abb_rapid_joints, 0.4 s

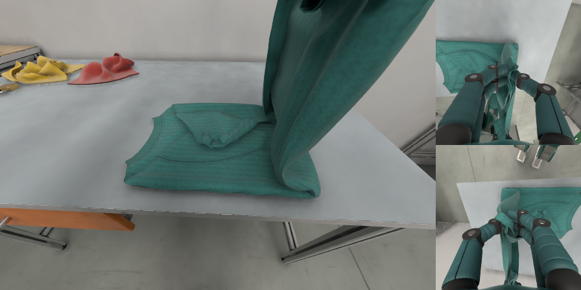R joints 111 35 -76 107 104 -94 -18, 348 1 413, 6 -14 -99, -39 91 -15, 0, tips 0 -9 145, 12 4 146, -12 5 146. L joints 94 41 -60 72 -88 94 -15, 556 87 417, 6 -15 -99, 39 -91 16, 0, tips 0 12 146, 12 -6 146, -12 -6 146. Torso joints 484. Base. Head 26 46. Camera 181 35 397, 63 30 -72, 43 -90 0
T_ROB_R: MoveAbsJ [111.3,34.7,-75.9,106.9,104.5,-94.4,-18.2], vmax, fine, tool0;
T_ROB_R: g_MoveTo 0.0;
T_ROB_R: Set_thumb [0.0,-9.0,145.3];
T_ROB_R: Set_index [11.5,4.1,146.1];
T_ROB_R: Set_middle [-11.5,4.6,145.7];
T_ROB_L: MoveAbsJ [94.3,41.2,-60.2,72.3,-87.7,94.4,-15.2], vmax, fine, tool0;
T_ROB_L: g_MoveTo 0.4;
T_ROB_L: Set_thumb [0.0,11.6,145.6];
T_ROB_L: Set_index [11.5,-6.0,146.4];
T_ROB_L: Set_middle [-11.5,-5.8,145.9];
Set_torso [484.2];
Set_base [0.0,0.0,0.0];
Set_head [25.7,45.9];

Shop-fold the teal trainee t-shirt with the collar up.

T_ROB_R: MoveAbsJ [111.7,25.4,-78.5,103.5,101.9,-93.6,-13.0], vmax, fine, tool0;
T_ROB_R: Set_thumb [0.0,18.1,128.8];
T_ROB_R: Set_index [11.5,-16.1,135.0];
T_ROB_R: Set_middle [-11.5,-15.1,135.4];
T_ROB_L: MoveAbsJ [87.0,49.8,-58.3,83.3,-87.4,89.9,-14.8], vmax, fine, tool0;
T_ROB_L: g_MoveTo 0.0;
T_ROB_L: Set_thumb [0.0,-16.1,129.2];
T_ROB_L: Set_index [11.5,15.2,135.3];
T_ROB_L: Set_middle [-11.5,14.2,135.2];
Set_head [25.6,45.8];
